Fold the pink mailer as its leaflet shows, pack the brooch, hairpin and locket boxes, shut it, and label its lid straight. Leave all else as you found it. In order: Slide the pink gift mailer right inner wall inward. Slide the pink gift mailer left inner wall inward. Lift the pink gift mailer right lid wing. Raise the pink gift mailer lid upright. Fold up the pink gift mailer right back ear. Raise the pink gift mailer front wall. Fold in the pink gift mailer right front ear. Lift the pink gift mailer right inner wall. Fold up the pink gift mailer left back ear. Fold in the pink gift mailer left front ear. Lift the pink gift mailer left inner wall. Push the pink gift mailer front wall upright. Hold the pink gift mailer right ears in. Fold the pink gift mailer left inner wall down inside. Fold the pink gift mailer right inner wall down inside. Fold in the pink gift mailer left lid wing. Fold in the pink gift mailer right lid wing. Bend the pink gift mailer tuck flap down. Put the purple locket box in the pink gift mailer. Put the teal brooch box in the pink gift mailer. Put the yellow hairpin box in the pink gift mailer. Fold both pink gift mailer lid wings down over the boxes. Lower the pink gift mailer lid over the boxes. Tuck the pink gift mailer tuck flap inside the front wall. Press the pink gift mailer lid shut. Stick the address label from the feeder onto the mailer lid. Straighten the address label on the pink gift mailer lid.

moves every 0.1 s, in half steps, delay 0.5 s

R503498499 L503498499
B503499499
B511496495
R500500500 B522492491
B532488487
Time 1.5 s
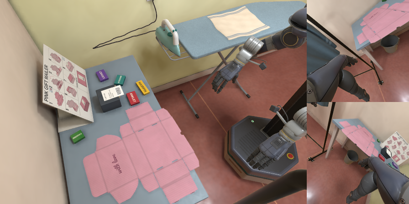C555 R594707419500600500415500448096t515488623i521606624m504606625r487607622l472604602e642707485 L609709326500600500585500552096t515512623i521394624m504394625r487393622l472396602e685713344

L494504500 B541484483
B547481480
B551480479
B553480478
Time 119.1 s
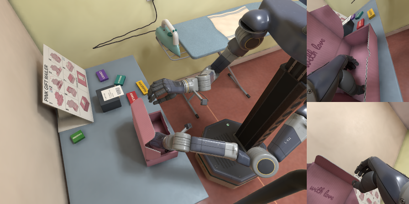C555 R498671373417550473453413485020t515529625i521565626m504564625r488564622l472567609e579716448 L504734349498600496577500436065t515491625i521407625m504413625r488410622l473409608e597687310

R496512534503496463500 L524462497502466507500
R496512534505494464500 L523466493504466508500
R497514535505494464500 L526472485503466505500
R499516535503496463500 L526476479503466503500
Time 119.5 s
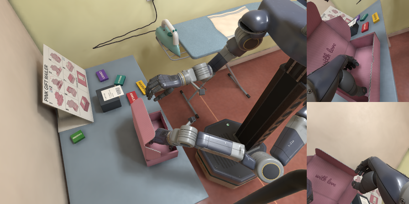C555 R498674380433570474433429481025t515527625i521567626m504567625r488567622l472569609e572712450 L508722348497600496583500444072t515497625i521409625m504409625r487409622l473409609e600685305

R499524535504494466500 L524484470503466499500e512502489
R503532539505492470500 L521490459504466495500e510498488
R510554547504484480500 L522496450504466495500e513502492
R517574553504478489500 L523500446502466494500e517506493
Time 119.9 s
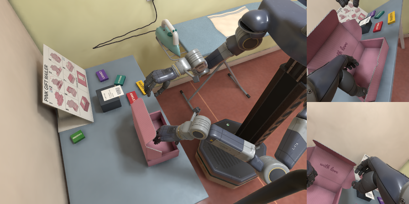C555 R497677388456586474416451476025t515527625i521567626m504567625r488567622l472569609e564706453 L513713348493600497594506468075t514498625i521408625m504408625r487408622l473410609e604688302

R520582557502476492500 L523502446502466494500e515506492
R519580552502478494500 L523502446504466495500e515506492
R513550531501486498500 L523496453504476499500e522508490
L523490459507488504500e531512489
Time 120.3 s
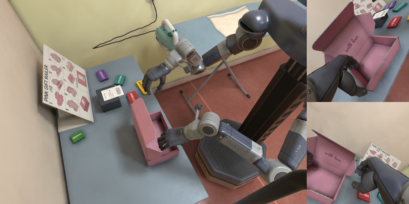C555 R498683396481595476408475471025t515527625i521567626m504567625r488567622l472569609e560702456 L518710341494600498600506494075t514498625i521408625m504408625r487408622l473410609e608689300

L527484469511502512500e548520488
L527478479513516519500
L528474484514522523500
L527476488514522521500
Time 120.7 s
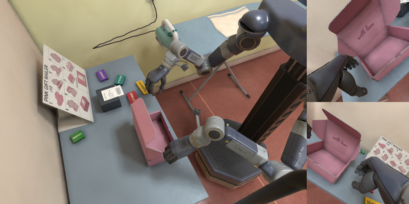C555 R502701408492597476413482455025t515527625i521567626m504567625r488567622l472569609e574711462 L523710329498600500598502520075t514498625i521408625m504408625r487408622l473410609e612691298

L517484493508514513500
L505494497
hold
hold
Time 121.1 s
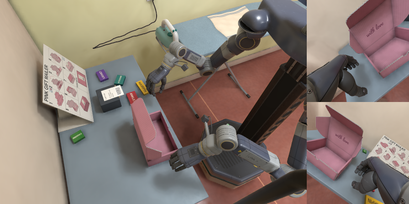C555 R502703409493597476414482453025t515527625i521567626m504567625r488567622l472569609e576712462 L528706322489599507597509521075t514498625i521408625m504408625r487408622l473410609e622695295

hold
hold
R504498501 L504498501
R505498504 L504498501
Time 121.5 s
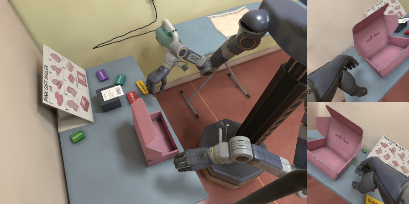C555 R502703409493597476414482453025t515527625i521567626m504567625r488567622l472569609e576712462 L531703320480597515598518511075t514498625i521408625m504408625r487408622l473410609e631699295

hold
hold
hold
B503499500
B512497500
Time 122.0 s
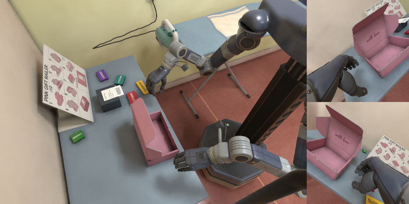C555 R502703409493597476414482453025t515527625i521567626m504567625r488567622l472569609e576712462 L531703320480597515598518511075t514498625i521408625m504408625r487408622l473410609e631699295

L500500500 B524495500
R494504500501500498500 B536493501
B544491501
B547490500
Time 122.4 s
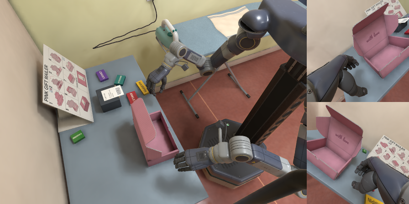C555 R503703409493597476414482453025t515527625i521567626m504567625r488567622l472569609e577712462 L531703320480597515598518511075t514498625i521408625m504408625r487408622l473410609e631699295

B546490500
B542491501
B534492501
B524495500
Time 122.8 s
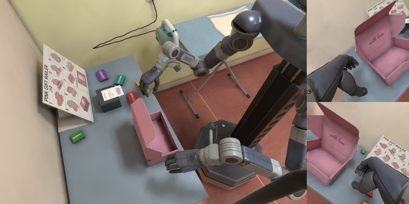C555 R491702407493597476414482453025t515527625i521567626m504567625r488567622l472569609e566712460 L519703318480597515598518511075t514498625i521408625m504408625r487408622l473410609e621699294

B511498500
hold
hold
hold
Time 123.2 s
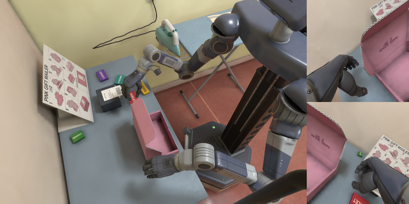C555 R468703403494597476414483452025t515527625i521567626m504567625r488567622l472569609e542712456 L497703314481597515598518511075t514498625i521408625m504408625r487408622l473410609e597699290

hold
R494504498
hold
hold
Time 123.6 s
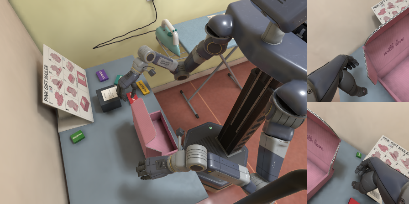C555 R466703403493597476414482452025t515527625i521567626m504567625r488567622l472569609e539712455 L495703314480597515598518511075t514498625i521408625m504408625r487408622l473410609e594699289

hold
hold
R476506536502500501500t500499500i500501500m500501500r500501500
R451514575506502500500t500491500i500509500m500509500r500509500l500509500
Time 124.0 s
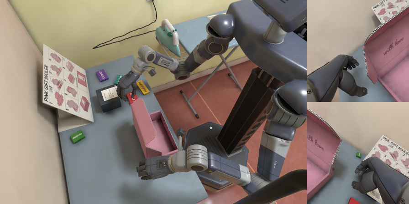C555 R466703403494597476414482452025t515527625i521567626m504567625r488567622l472569609e539712455 L494703314481597515598518512075t514498625i521408625m504408625r487408622l473410609e594699289

R443516589508502500500t500482500i500517500m500515500r500516500l500518500
R443514589508500500500t500481500i500519500m500516500r500514501l500518500
R446514586506500500500m500512500r500512500
R446514586506502500500m500507500
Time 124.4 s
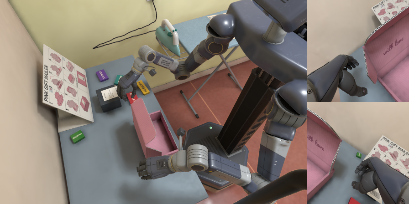C555 R465703403493597476414482452025t515527625i521567626m504567625r488567622l472569609e539712455 L495703314480597515598518512075t514498625i521408625m504408625r487408622l473410609e594699289

R444514585508502500500l500501500
R444514585508502500500e473466531
R446516586508502500500
R446514586508502500500
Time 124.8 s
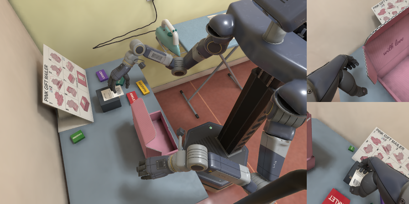C555 R452707423494598482414485452060t515509625i521585626m504583625r488583622l472588609e536709460 L494703314480597515598518512075t514498625i521408625m504408625r487408622l473410609e594699289

R446514584508502500500
R444514585508502500500
R443514587508502502500
R446518579508502500500
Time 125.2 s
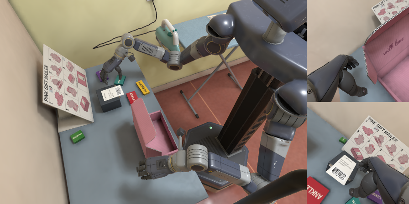C555 R439710442494599487413489452067t515506625i521588626m504588625r488588622l472590609e531702466 L494703314480597515598518512075t514498625i521408625m504408625r487408622l473410609e594699289

R454536553510502495500
R461554523509500490500
R475548507507500492500
R490522499
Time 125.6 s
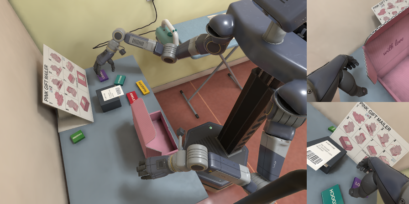C555 R426714462494600493412492452068t515506625i521588626m504588625r488588622l472590609e523693471 L494703314480597515598518512075t514498625i521408625m504408625r487408622l473410609e594699289

hold
hold
hold
hold
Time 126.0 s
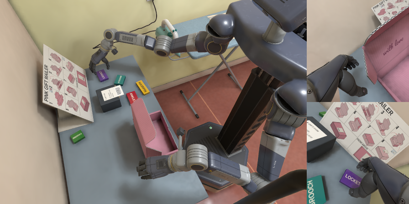C555 R416724472500600499412499452068t515506625i521588626m504588625r488588622l472590609e513679470 L494703314480597515598518512075t514498625i521408625m504408625r487408622l473410609e594699289

R503498497
R504498495 L501500498
hold
L503498499
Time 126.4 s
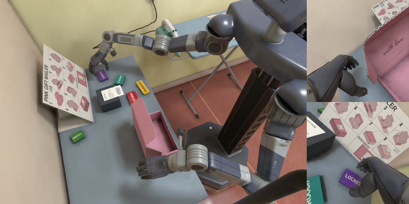C555 R415725472500600499412500453068t515506625i521588626m504588625r488588622l472590609e511676469 L495703314480597515598518511075t514498625i521408625m504408625r487408622l473410609e594699289

hold
hold
R503528499
R500556500
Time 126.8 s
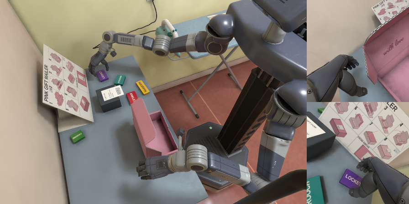C555 R415725472500600500412500453068t515506625i521588626m504588625r488588622l472590609e512676469 L494703314480597515598518512075t514498625i521408625m504408625r487408622l473410609e594699289

R501548498
R501522498
R504508499
hold
hold
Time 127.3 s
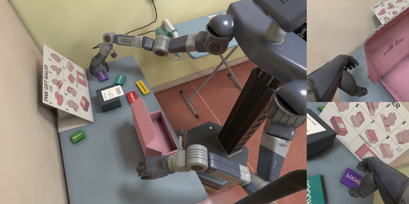C555 R415730472500600499412500453068t515506625i521588626m504588625r488588622l472590609e511677468 L494703314480597515598518511075t514498625i521408625m504408625r487408622l473410609e594699289

Rt500503500i500497500m500496500r500496500l500495500
Rt500511500i500489500m500488500r500488500l500488500
Rt500511500m500488500
Rt500501500i500501500m500499500r500496500l500498500
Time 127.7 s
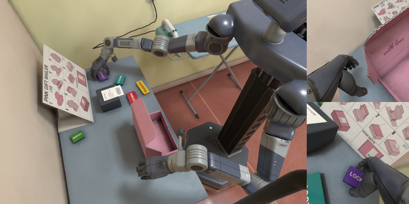C555 R415735472500600499412500453068t515506625i521588626m504588625r488588622l472590609e510675466 L494703314480597515598518512075t514498625i521408625m504408625r487408622l473410609e594699289

Rt500505500i500500499m500501500r500499500l500499500
Rt501510499i500497500r500499500
Rt501512499i500495500m500498500
Rt500512498i500494499m500496499r500498499
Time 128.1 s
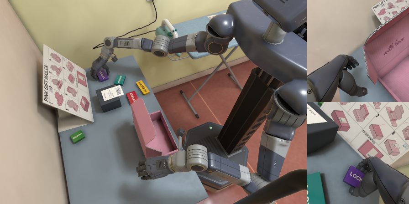C555 R415735472500600499412500453055t515511625i521581626m504581625r488580622l472581609e510676467 L494703314480597515598518512075t514498625i521408625m504408625r487408622l473410609e594699289

Rt500512498i500493499m500495499r500497499l500497500
Ri500492499
R503496499i500493500r500498500
R503488499
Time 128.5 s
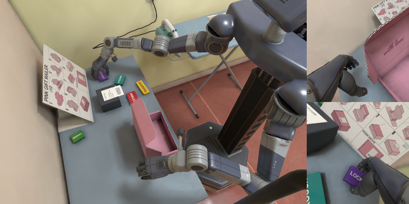C555 R415735472500600500412500453052t515514625i521580626m504581625r488579622l472579609e510676467 L494703314480597515598518511075t514498625i521408625m504408625r487408622l473410609e594699289

R503476499
R504454499
R504442499
R504458499
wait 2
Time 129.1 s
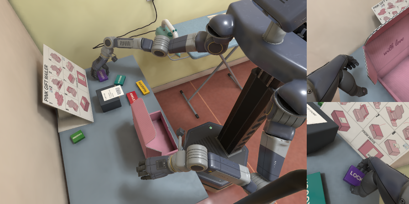C555 R415734472500600500412500453051t516514624i521580626m504579625r487579622l472576609e510676467 L494703314480597515598518512075t514498625i521408625m504408625r487408622l473410609e594699289

hold
R519472487500502500500
R536446473500504500500e533544521
R549444463500504500500
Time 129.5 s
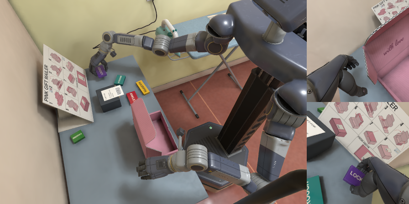C555 R415725472500600500412500453051t516514624i521580626m504579625r487579622l472576609e511676468 L494703314480597515598518511075t514498625i521408625m504408625r487408622l473410609e594699289

R566454451500504500500t499512499
R577468442500506500500
R581484437500506500500
R583496436501504498500
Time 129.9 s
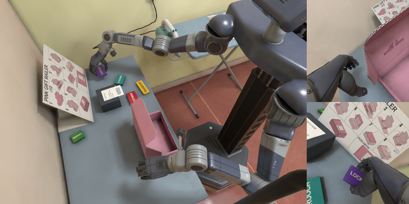C555 R416723471500600500412500453051t516514624i521580626m504579625r487579622l472576609e513678469 L494703314481597515598518511075t514498625i521408625m504408625r487408622l473410609e594699289

R585500437499504497500
R583498436498504499500
R583498436500504500500e546540481
R586500435501506498500
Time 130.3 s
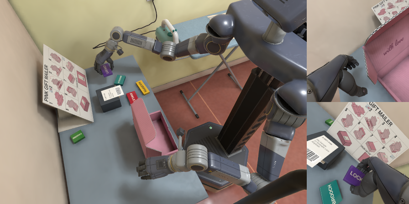C555 R429713461499600500410499457051t515514624i521579626m504579625r487579622l472576609e523692472 L494703314480597515598518511075t514498625i521408625m504408625r487408622l473410609e594699289

R585500437
R583500436499504497500
R583500436499506497500
R581500435501504498500
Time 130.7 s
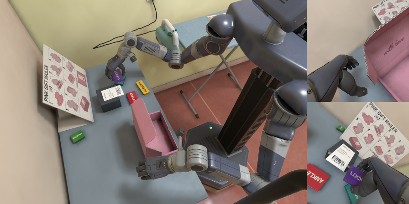C555 R448713447499600500408499460051t515514624i521579626m504579625r487579622l472576609e534704468 L494703314480597515598518511075t514498625i521408625m504408625r487408622l473410609e594699289

R580498433500504500500
R577498430500504500500
R571498426e517512478
R566496422
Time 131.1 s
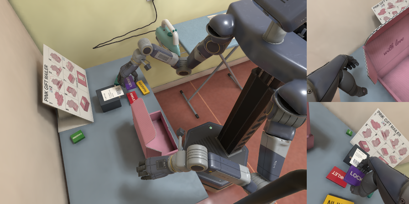C555 R468713431500600500406500465051t515514624i521579626m504579625r487579622l472576609e547714460 L494703314480597515598518511075t514498625i521408625m504408625r487408622l473410609e594699289

R561496419
R555498412
R543498409
R534500406
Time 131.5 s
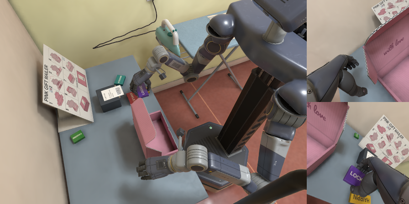C555 R484712418499600500405499468051t515514624i521579626m504579625r487579622l472576609e553718454 L494703314480597515598518512075t514498625i521408625m504408625r487408622l473410609e594699289

R527502402
R515502400e433472460
R498504401
R485516407
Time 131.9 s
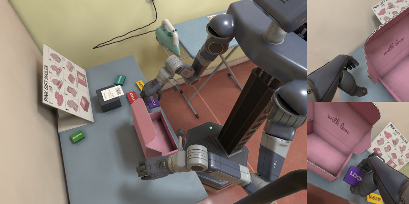C555 R497712400500600500405500468051t515514624i521579626m504579625r487579622l472576609e553719450 L494703313480597515598518512075t514498625i521408625m504408625r487408622l473410609e594699289

R479538420
R479560441
R488582471
R497586495
